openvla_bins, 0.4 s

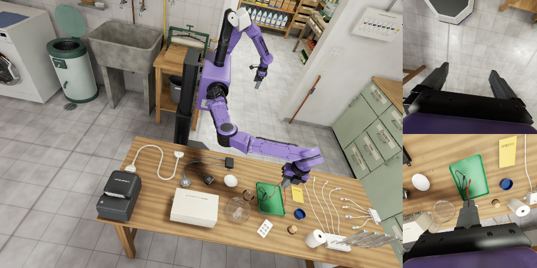R 374 227 917, -16 67 72, 96 28 -5, 1. L 433 -398 1608, -16 67 72, 11 -71 69, 94. Base. Camera 1790, 16 -67 -72

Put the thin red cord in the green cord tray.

133 152 182 128 128 128 0 128 128 128 128 128 128 255 128 128 128
